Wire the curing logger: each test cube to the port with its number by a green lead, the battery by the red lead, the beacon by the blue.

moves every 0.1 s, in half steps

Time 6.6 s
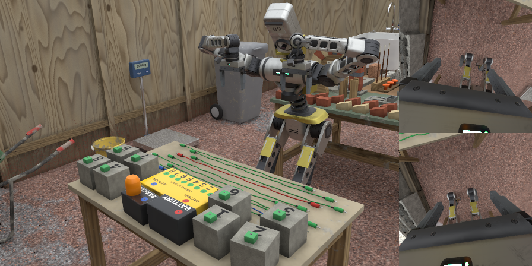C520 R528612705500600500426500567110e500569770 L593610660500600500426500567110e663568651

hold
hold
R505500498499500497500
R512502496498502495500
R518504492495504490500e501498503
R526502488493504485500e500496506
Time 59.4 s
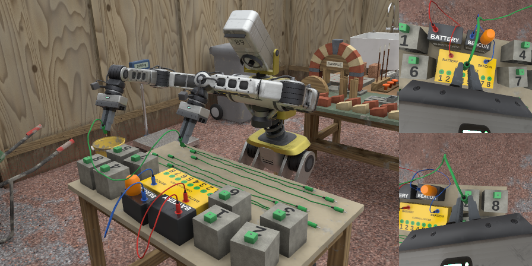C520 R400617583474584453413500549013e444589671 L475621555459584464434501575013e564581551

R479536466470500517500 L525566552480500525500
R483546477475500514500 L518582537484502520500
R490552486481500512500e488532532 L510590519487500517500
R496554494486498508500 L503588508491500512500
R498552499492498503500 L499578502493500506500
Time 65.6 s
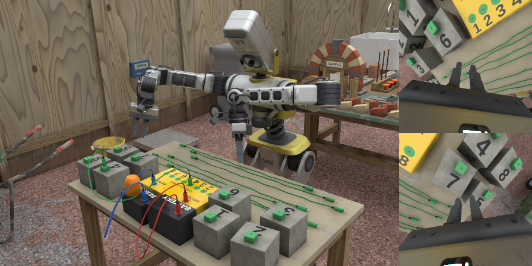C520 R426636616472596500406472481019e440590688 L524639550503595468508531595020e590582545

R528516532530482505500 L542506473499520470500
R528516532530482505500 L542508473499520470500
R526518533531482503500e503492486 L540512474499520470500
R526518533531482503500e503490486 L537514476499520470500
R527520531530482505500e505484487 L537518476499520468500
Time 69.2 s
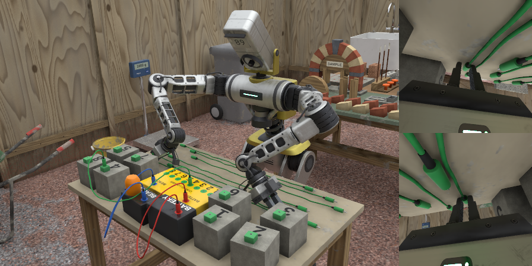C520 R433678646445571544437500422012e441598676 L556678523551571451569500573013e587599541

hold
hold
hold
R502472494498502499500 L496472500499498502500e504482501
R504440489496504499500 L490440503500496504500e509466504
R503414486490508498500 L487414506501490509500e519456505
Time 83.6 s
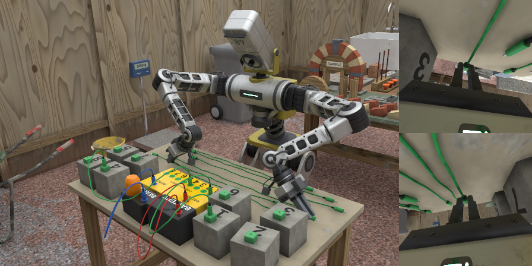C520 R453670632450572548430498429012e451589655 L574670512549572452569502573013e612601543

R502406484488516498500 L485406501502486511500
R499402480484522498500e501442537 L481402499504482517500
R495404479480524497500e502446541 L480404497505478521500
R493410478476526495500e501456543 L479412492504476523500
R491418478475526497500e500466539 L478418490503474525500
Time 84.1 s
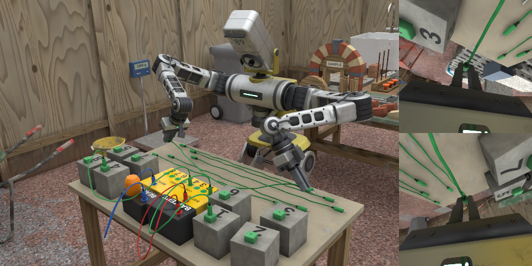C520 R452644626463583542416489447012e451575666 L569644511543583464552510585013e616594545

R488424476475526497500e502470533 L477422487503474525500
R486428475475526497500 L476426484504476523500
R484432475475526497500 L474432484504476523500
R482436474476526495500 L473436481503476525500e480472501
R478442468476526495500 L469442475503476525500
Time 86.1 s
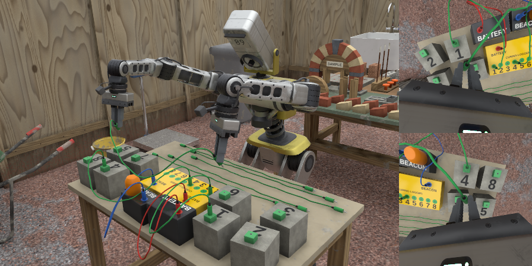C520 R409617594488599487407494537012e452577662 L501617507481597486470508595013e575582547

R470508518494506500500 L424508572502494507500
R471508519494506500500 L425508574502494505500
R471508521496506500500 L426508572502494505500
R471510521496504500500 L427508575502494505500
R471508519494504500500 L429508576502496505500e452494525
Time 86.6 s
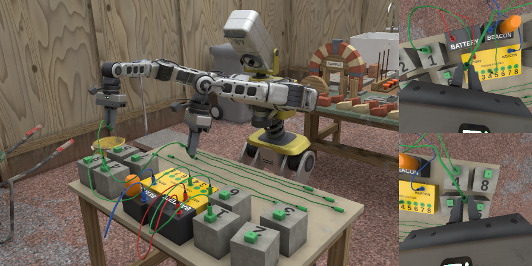C520 R401620599488598483409496542012e448580667 L480619528476596486464504593013e563583551

R471508521494504500500 L429510576500496506500
R469510520494504500500 L430510576500494506500
R470510518493504502500e492504516 L434510580502494507500
R468508516490504503500e491502518 L435510582501496509500
R467506513490504503500 L437510583498496510500
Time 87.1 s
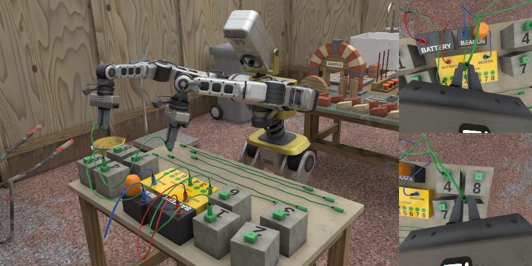C520 R392622605486596476411499546012e446581672 L461622550471594485459502591013e550582559

R464508510488504504500 L441512587498496512500
R462508505485504507500 L450514588497496514500e476496525
R458506497479504509500 L466516590495496519500e491490512
R457506490474502514500 L482518592491498524500e504488501
R458506480470500517500 L500524585488500527500
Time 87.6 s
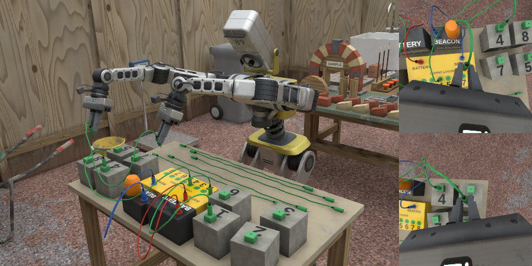C520 R381624604477588459412500548012e443585678 L451627575455587478456500590013e544581564

R462508475470500517500 L511530577488500527500
R468516477470500517500 L514550559489500528500
R477528483473500515500 L509568544491500524500
R487536489479500511500 L503578525493500519500
R496538494487500506500 L499572508496500511500e487530499
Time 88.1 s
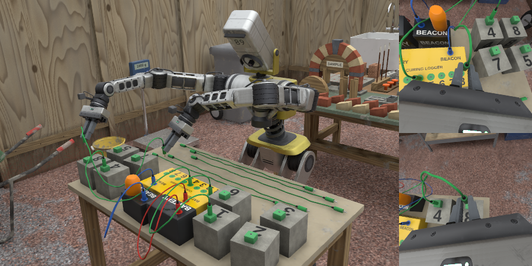C520 R375631599467573440412500548012e440593686 L454643587438572470457499590013e545584562

R501524498495500502500 L500544500498500506500
hold
hold
hold
hold
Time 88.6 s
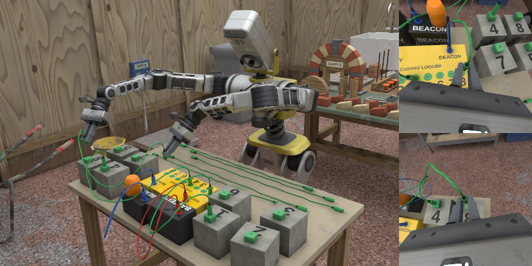C520 R375633599466572439412500548012e440595688 L454646587436571470457499590013e544587562

hold
R500500500
hold
R497510501 L500514500
R497526501499500502500e500502504 L500536500497498501500
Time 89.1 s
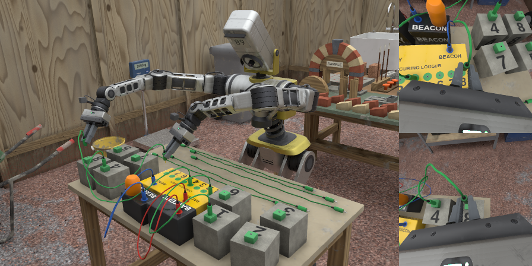C520 R375634599466572439412500548012e439595688 L454648587436571470456500590013e544587562

R497528501e499506504 L498536499
Re499504502 L500518500
R500500500498502499500
hold
R500500500500500500500
hold
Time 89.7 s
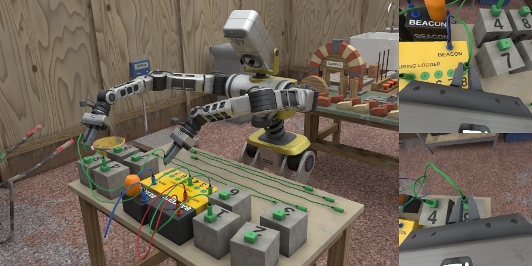C520 R374637599466571439413500549012e439596688 L454652587436570469456500590013e543590562

hold
R502510501 L499508502
R503522503 L501522503
R501528503 L501530503
R500526500 L501526503500502500500
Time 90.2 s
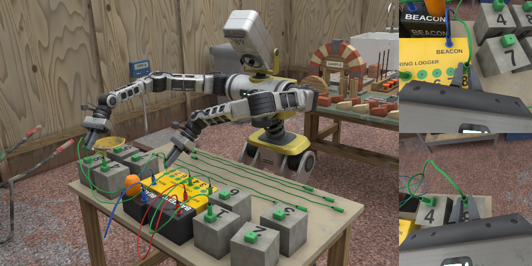C520 R375642599466571439413500549012e439597689 L454657587436570469456500590013e542592562

R500518500 L500518500
R500512500 L500512500
R500508500 L500508500
R499508497 L498508499
R499512497 L498510499
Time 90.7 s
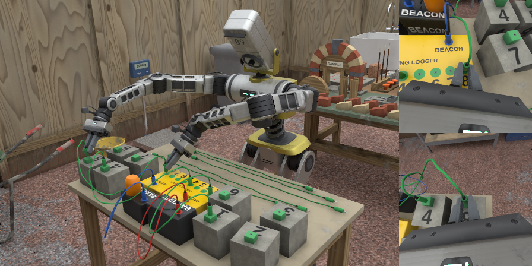C520 R375644599465571438413500549012e439599689 L454659587436570469456500590013e542595562

R500514500 L500514500
R501522503503498499500 L500522500501500498500
R501532503 L500530500501500496500
R501536503505500498500 L502534501
R501544503507500494500 L502542501503500493500e494514504
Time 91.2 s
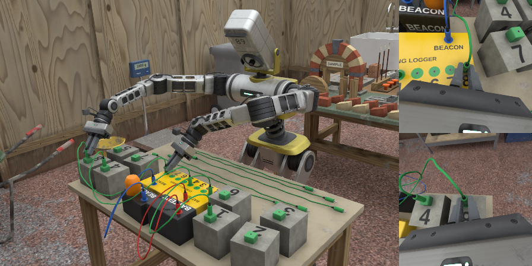C520 R375647599465570438413499549012e439600689 L454662587435569468456500590013e541597562

R501544503 L502538501e493506506
Le494512504
R501528503 L502528501505500493500
R501514503506498496500 L500514500
R501506503505500498500 L500506500502500494500
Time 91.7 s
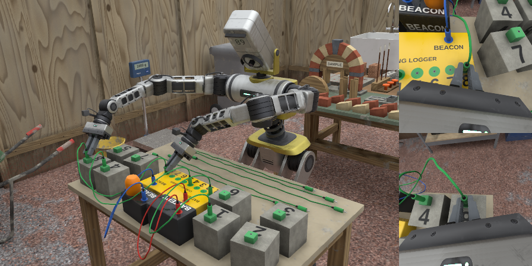C520 R375647599466570438412500548012e439601689 L454662587436570468456500590013e541596563

hold
hold
R500500500500500500500 L500500500500500500500
hold
hold
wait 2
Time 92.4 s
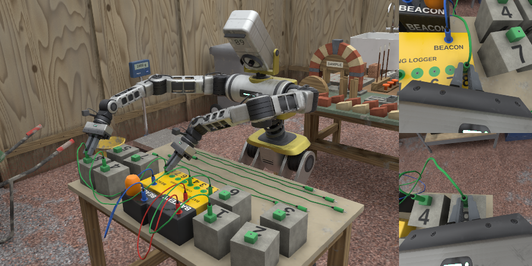C520 R375647599465570438413500549012e439601689 L454662587436570468456500590013e541596562

R500500500500500500510 L500500500500500500510
R500500500500500500507 L500500500500500500507
hold
hold
R505490510503498499497 L511490506501502496496
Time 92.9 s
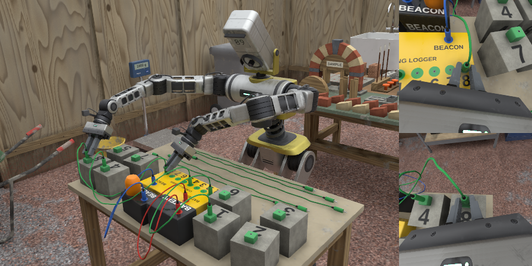C520 R375647599465570438413500549019e439601689 L454662587436570468456500590020e541596562

R518468532507498498500 L530468516500502494500
R528448549513494501503 L550448521498506489504
R534440556520486503500 L561440521496512481500
R540450553526482505500 L564444511495516474500
R544468547530482505500 L568456496495518468500e540444490
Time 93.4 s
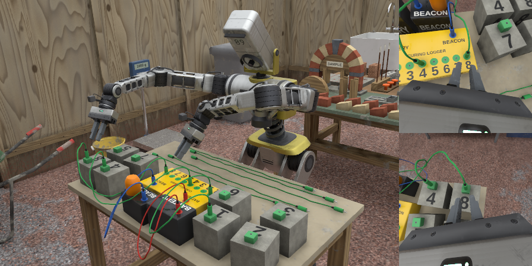C520 R382634611469578446409492540019e440593701 L467649591444578472464508593020e548584560

R547484539533480504500 L572468480494518466500e546454485
R550494536533480504500 L571476469493518467500e550466480
R552500537533480504500 L571480465495518468500
R551502534533480504500e507478509 L572480463496518466500
R551504534533480504500 L572482463496518466500
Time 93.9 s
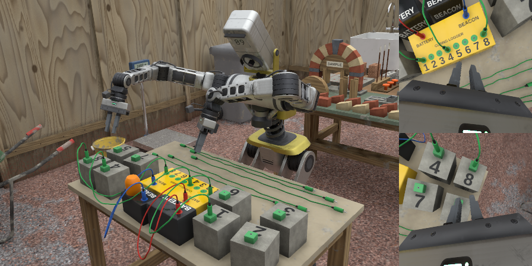C520 R396632622473590466404478518019e442587705 L487642584465591475486521597020e562576555

R552506532533482504500 L572486463495518468500
R551508534533482504500 L570488462493518467500
R549510534531480503500 L570492462493518467500e538490491
R549512535531480503500 L567496463495518468500e532490495
R549512535533482504500 L565498465495518468500
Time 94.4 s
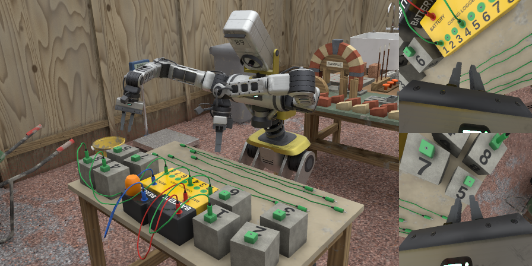C520 R410635631473596490404473492019e443585707 L506639574489596475510526596020e573573551

R547514533533482504500 L564502466496518466500
R547516533533480504500e503486493 L561506468493518467500
R544518536533480504500e503486493 L559508469493518467500
R544518536533482504500e502490490 L558512471495518468500
R545522534531482503500e501494487 L557514473495518468500
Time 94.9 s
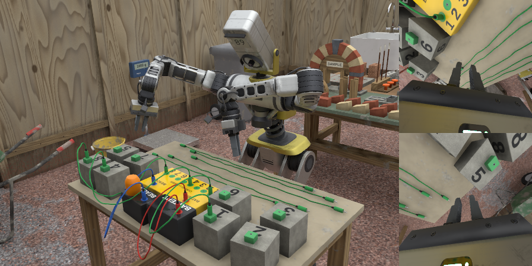C520 R423639641468594514409475466019e444582705 L523641565514594470535524591020e578574550

R543524533531482503500 L555518474493518467500
R540526535533482504500 L552520475493518467500
R541530533533482504500 L552526475495518468500
R540534530533480504500 L550532476495518468500
R536540529531480503500 L545538476495518468500
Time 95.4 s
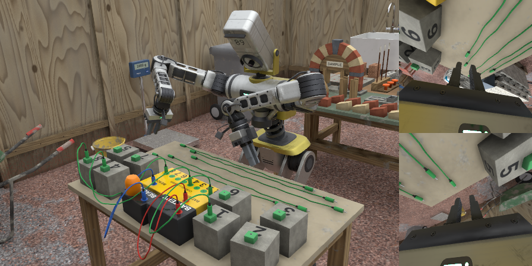C520 R434647650460584535418485444019e443581699 L538647558536585461556514582020e579577548

R531550527531482503500 L540546479494518470500e479516499
R526560523531484503500 L535556481494518470500
R519564518526486504500e496516443 L526562486495514474500
R511562511518488503500 L516562491496510481500
R507548505513492501500 L508546497499508487500
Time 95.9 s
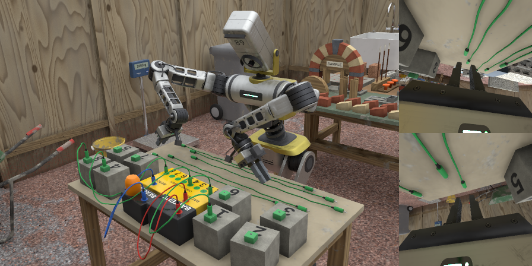C520 R440662656451572549428498430019e442586685 L546662554549572451569502572020e571584547

R501524503 L503522499
R500506500 L500506500
hold
hold
R480510520500498500500 L521512478
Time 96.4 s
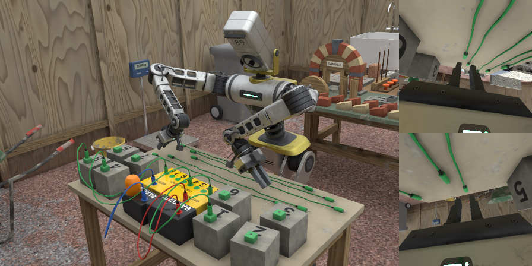C520 R441666656450571550429500429019e442588683 L547665553550571450571500571020e569586547

R459522540500496500500 L542524458
R458532542500496500500 L542532456
R466538532e491534540 L532538465
R480538518e492538521 L518540481
R493534506e495536509 L507534494
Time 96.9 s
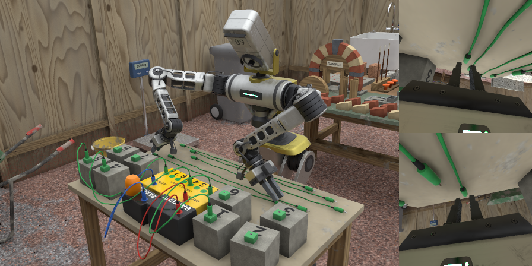C520 R432674665449571549431500428019e439594694 L556674544550571450570500571020e578591544

R500526500e496528505 L501526498499500502500
R500518500e497518501 L500518500
R500508500e499508502 Le501512498
R500504500 L500504500
hold
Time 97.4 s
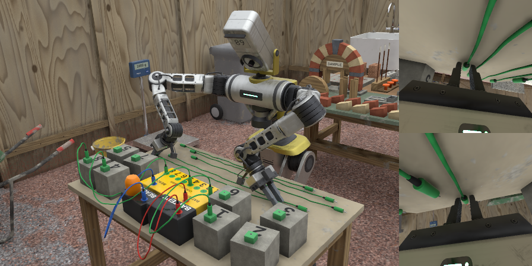C520 R431678665449571549431500428019e439599694 L556678544550571450570500571020e577594543

R500502500500500500480 L500502500500500500480
hold
hold
hold
hold
hold
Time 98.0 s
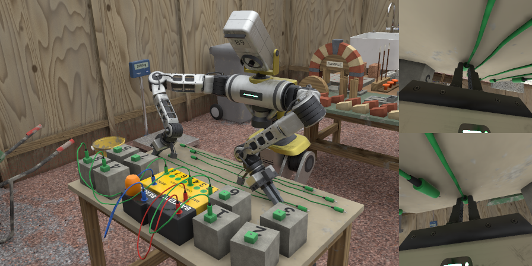C520 R431678665449570549431500428012e439599694 L556678544550571450570500571013e577594543

R502472494498500499500 L494472500499498502500
R504440489496504499500 L487438501500496504500
R504414484490510498500 L484414503501490509500
R501404481486514497500 L482404502501484513500
R497400480482518496500 L479402499504480519500e541448509
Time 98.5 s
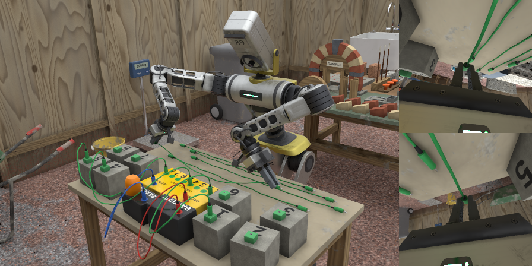C520 R432659661454576546425495434012e440592700 L552659545548576455563505577013e584585544

R492404476478522496500 L477404493502476522500e543454510
R487412472478524496500 L473410486502474524500e539464510
R483418470478526496500 L470418482503474525500e530470511
R479422466476526495500 L468422477503474525500
R475426465476524495500e511464498 L467426475503474525500
